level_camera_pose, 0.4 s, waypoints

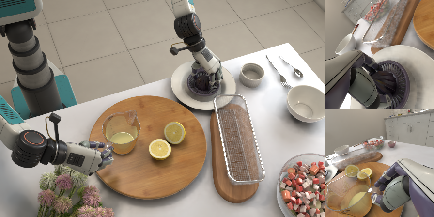R -120 925 526, 42 65 63, 83 0 -55, 13, tips 15 32 122, 20 61 122, 4 61 123, -12 56 120, -28 57 108. L 196 1013 863, 0 100 0, -80 0 60, 50, tips 15 -14 122, 21 -79 123, 4 -79 123, -12 -73 120, -28 -94 102. Camera 1056, 4 81 59, 100 -5 0
R470731381542565563583500445013t500500500i500500500m500500500r500500500l500500500 L549753466500600500420500560050t500500500i500500500m500500500r500500500l500500500

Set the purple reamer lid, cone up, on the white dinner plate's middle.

R470731381542565563583500445000t500508497i500497499m500495498 L549757465500600500420500560036t501488498i499507500m500505499
